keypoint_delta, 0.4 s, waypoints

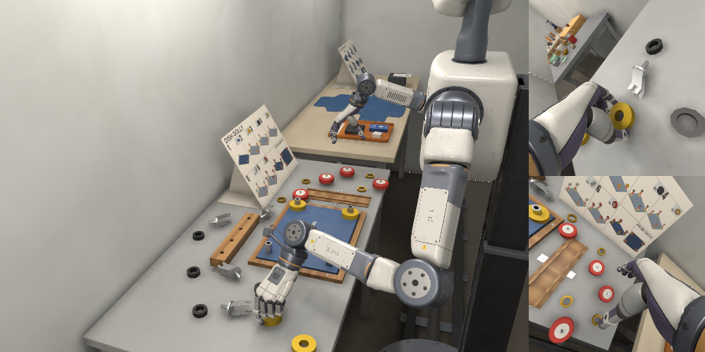R 301 661 1654, 23 97 -9, -90 24 35, 96, tips 15 -12 123, 21 106 124, 4 106 125, -13 107 122, -28 104 102. L -17 829 889, 0 100 0, 71 0 71, 35, tips 15 -12 125, 15 -79 126, 6 -43 74, -10 -40 66, -21 -39 59. Base. Camera 847, -2 44 90, 100 4 0

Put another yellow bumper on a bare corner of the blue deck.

R500500500 L500500500489500489511500511t501488498i502513498m500500497r500500497l501500498 B500500500
